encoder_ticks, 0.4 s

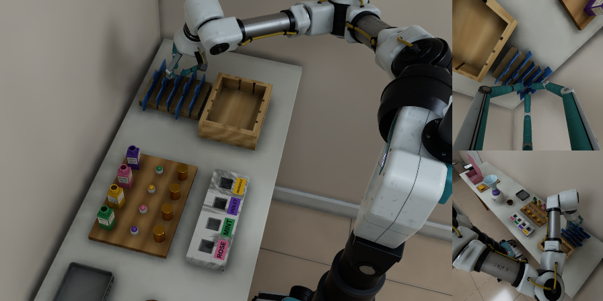R joints 50 55 -57 112 48 -91 32, 618 -355 155, 33 -17 -93, 92 28 28, 20, tips 0 -16 200, 14 8 200, -14 8 200. Torso joints 445. Base. Camera 135 624 1202, 19 -58 -79, -93 -37 5
2621,2678,1402,3319,2594,1013,2414,20,0,-16,200,14,8,200,-14,8,200,445,0,0,2048

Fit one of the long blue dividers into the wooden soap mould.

2685,2561,1347,3108,2617,864,2425,19,0,-17,200,14,8,200,-14,8,200,445,0,0,2048
